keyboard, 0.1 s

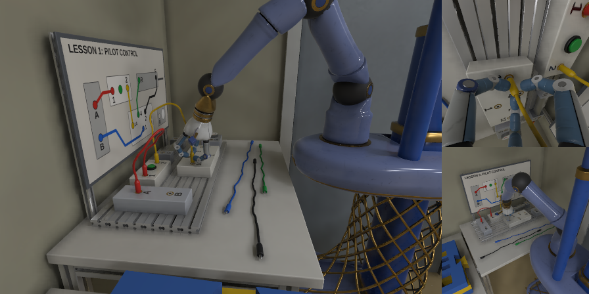R -102 296 770, -29 93 22, -75 -36 56, 19, tips 0 -18 132, 15 9 132, -15 8 132. Base. Camera 378, 0 32 95, 100 1 0

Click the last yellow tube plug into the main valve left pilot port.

> x6 thumb 0 -5 0
